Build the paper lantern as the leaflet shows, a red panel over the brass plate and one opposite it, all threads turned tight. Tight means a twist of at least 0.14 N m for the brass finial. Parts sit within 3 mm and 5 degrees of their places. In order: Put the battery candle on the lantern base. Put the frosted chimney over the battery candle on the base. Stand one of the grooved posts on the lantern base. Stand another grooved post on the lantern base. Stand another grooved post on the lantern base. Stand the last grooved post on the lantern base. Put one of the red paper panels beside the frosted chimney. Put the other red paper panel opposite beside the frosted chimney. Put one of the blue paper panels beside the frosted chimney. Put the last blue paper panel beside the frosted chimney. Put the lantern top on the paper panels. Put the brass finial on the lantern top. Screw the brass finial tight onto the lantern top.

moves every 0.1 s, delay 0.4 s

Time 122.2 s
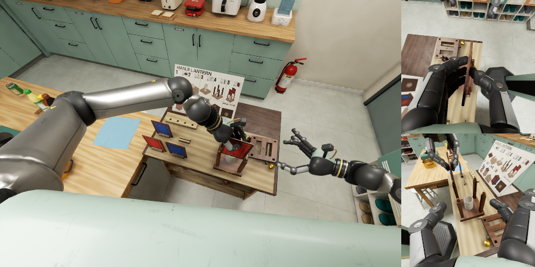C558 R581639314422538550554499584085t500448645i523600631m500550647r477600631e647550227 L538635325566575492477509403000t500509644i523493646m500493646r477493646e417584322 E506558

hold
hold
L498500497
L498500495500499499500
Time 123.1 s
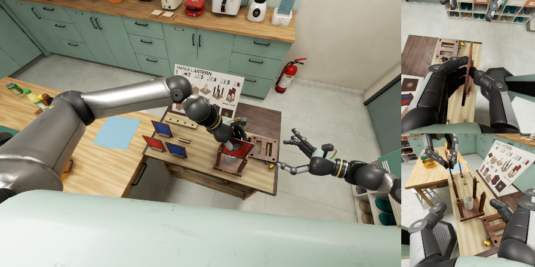C558 R581639314422538550554499584085t500448645i523600631m500550647r477600631e647550227 L538633324566574492478509403000t500509644i523493646m500493646r477493646e416583322 E506558

L499500499
L498501499
L498502499
L498502499
L498502499500500499500
L499502499
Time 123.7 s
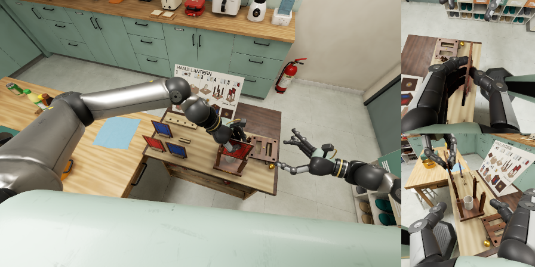C558 R581639314422538550554499584085t500448645i523600631m500550647r477600631e647550227 L537633323566574492478509403000t500509644i523493646m500493646r477493646e416584321 E506558

L499503499
L499504498
L499499499
hold
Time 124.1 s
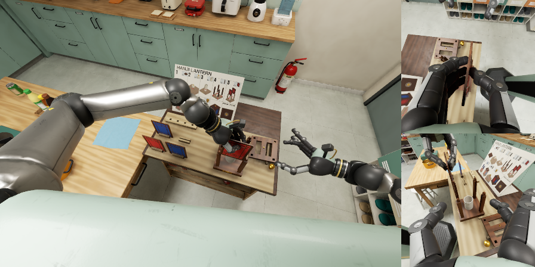C558 R581639314422538550554499584085t500448645i523600631m500550647r477600631e647550227 L537634323567574492478509403000t500509644i523493646m500493646r477493646e415584321 E506558

hold
hold
hold
hold
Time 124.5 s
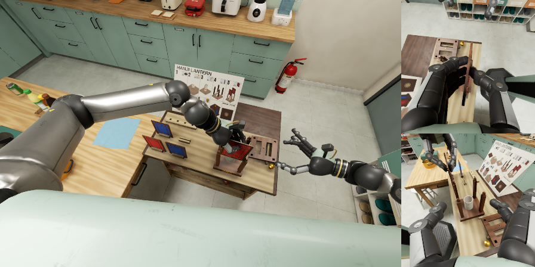C558 R581639314422538550554499584085t500448645i523600631m500550647r477600631e647550227 L537635323567574492478509403000t500509644i523493646m500493646r477493646e415585321 E506558

L498495498
L498492499
L499490499
L499489499
L499489499
